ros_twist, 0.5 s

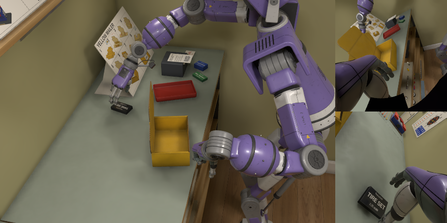R 671 -55 894, 29 -11 -95, 36 93 0, 87, tips 15 -4 125, 24 98 126, 6 98 125, -10 40 66. L 258 392 951, 0 0 -100, -50 86 0, 54, tips 15 -13 124, 24 -81 125, 6 -81 126, -10 -40 66. Base. Camera 204 1338 1921, 14 -78 -61, -99 -15 -4

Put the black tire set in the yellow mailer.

right_twist: {linear: {x: 0.001, y: -0.004, z: -0.101}, angular: {x: 0.00, y: 0.00, z: 0.02}}
right_gripper: {position: 0.047}
right_thumb: {thumb_x: 0.000, thumb_y: 0.036, thumb_z: 0.000}
right_index: {index_x: 0.000, index_y: -0.040, index_z: 0.000}
right_middle: {middle_x: 0.000, middle_y: -0.042, middle_z: 0.000}
right_ring: {ring_x: 0.000, ring_y: 0.000, ring_z: 0.000}
left_twist: {linear: {x: 0.000, y: 0.000, z: 0.000}, angular: {x: 0.00, y: 0.00, z: 0.00}}
left_gripper: {position: 0.054}
left_thumb: {thumb_x: 0.000, thumb_y: 0.000, thumb_z: 0.000}
left_index: {index_x: 0.000, index_y: 0.000, index_z: 0.000}
left_middle: {middle_x: 0.000, middle_y: 0.000, middle_z: 0.000}
left_ring: {ring_x: 0.000, ring_y: 0.000, ring_z: 0.000}
cmd_vel: {linear: {x: 0.000, y: 0.000}, angular: {z: 0.000}}
